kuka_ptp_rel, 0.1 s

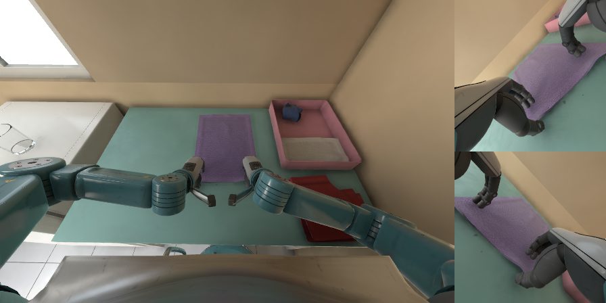R joints 33 27 -67 132 -5 -97 65, 386 -72 841, 11 1 -99, 99 8 11, 43, tips 16 16 125, 21 74 125, 4 74 126. L joints 62 37 -95 135 7 -95 93, 382 98 842, 11 -1 -99, -99 6 -11, 40, tips 15 -18 124, 21 -73 125, 4 -73 126. Torso joints 289. Base. Head 0 55. Camera 147 0 1334, 57 0 -82, 0 -100 0

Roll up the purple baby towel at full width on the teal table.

R: PTP_REL {A1 1.01, A2 -0.44, A3 -0.14, A4 1.34, A5 1.66, A6 -2.63, A7 0.16}
R: GRIP(31.8)
R: SET_thumb({thumb_x 0.0, thumb_y 6.3, thumb_z -1.2})
R: SET_index({index_x 0.0, index_y -3.5, index_z -1.0})
R: SET_middle({middle_x 0.0, middle_y -1.4, middle_z -1.0})
L: PTP_REL {A1 0.39, A2 -0.37, A3 0.57, A4 1.56, A5 1.35, A6 -2.11, A7 -0.10}
L: GRIP(31.0)
L: SET_thumb({thumb_x 0.1, thumb_y -6.9, thumb_z -1.0})
L: SET_index({index_x 0.0, index_y 4.5, index_z -1.0})
L: SET_middle({middle_x 0.0, middle_y 2.7, middle_z -1.0})
